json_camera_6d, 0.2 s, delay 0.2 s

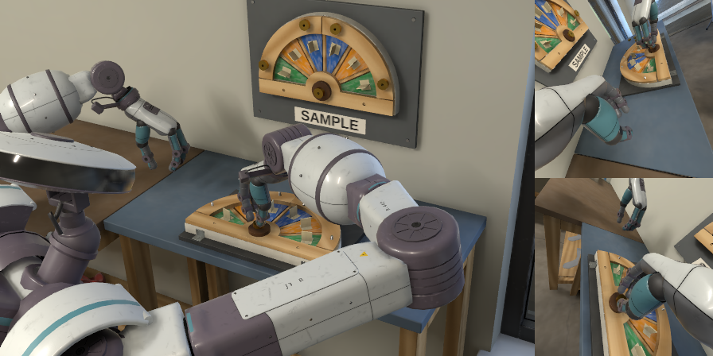R -20 87 1577, 3 86 50, -43 -44 79, 10, tips 22 46 151, 33 77 153, 9 77 153. L -263 -39 1784, 5 87 49, -99 0 11, 32, tips 22 -32 154, 34 -84 155, 9 -84 155. Camera 1755, -5 -88 -48
{"right": {"position": [-0.020, 0.087, 1.577], "rotation": [-0.901, 0.243, -0.358, -0.432, -0.440, 0.787], "gripper": 0.010, "thumb": [0.022, 0.046, 0.151], "index": [0.033, 0.077, 0.153], "middle": [0.009, 0.077, 0.153]}, "left": {"position": [-0.263, -0.039, 1.784], "rotation": [-0.100, 0.488, -0.867, -0.994, -0.004, 0.112], "gripper": 0.032, "thumb": [0.022, -0.032, 0.154], "index": [0.034, -0.084, 0.155], "middle": [0.009, -0.084, 0.155]}}

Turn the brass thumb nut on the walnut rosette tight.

{"right": {"position": [-0.019, 0.087, 1.577], "rotation": [-0.901, 0.243, -0.359, -0.432, -0.440, 0.787], "gripper": 0.020, "thumb": [0.022, 0.038, 0.154], "index": [0.033, 0.079, 0.154], "middle": [0.009, 0.079, 0.154]}, "left": {"position": [-0.263, -0.039, 1.784], "rotation": [-0.100, 0.488, -0.867, -0.994, -0.005, 0.112], "gripper": 0.032, "thumb": [0.022, -0.032, 0.154], "index": [0.034, -0.084, 0.155], "middle": [0.009, -0.084, 0.155]}}
